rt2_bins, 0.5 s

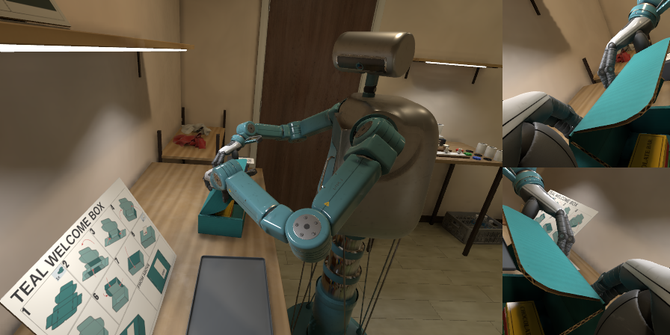R 506 -44 153, -10 42 -90, 64 72 26, 57, tips 14 11 125, 21 83 125, 4 83 125. L 488 130 154, -1 -43 -90, -78 57 -26, 58, tips 15 -10 124, 21 -83 125, 4 -83 125. Base. Camera 245 977 611, 15 -92 -38, -98 -19 7

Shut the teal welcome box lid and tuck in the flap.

0 111 119 105 108 143 136 110 129 128 128 128 127 129 128 128 128 109 133 105 145 146 120 108 128 128 128 128 128 128 128 128 128 128 128 128
